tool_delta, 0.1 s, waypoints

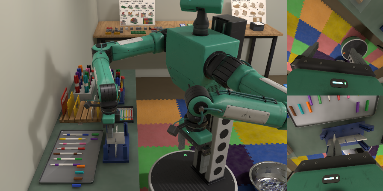R -144 734 991, 0 100 0, -4 0 100, 3. L 156 600 690, 0 100 0, -44 0 90, 110. Base. Camera 850, 0 48 88, 100 0 0

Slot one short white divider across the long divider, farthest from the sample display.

R500500510500500500497 L500500500500500500500 B500500500
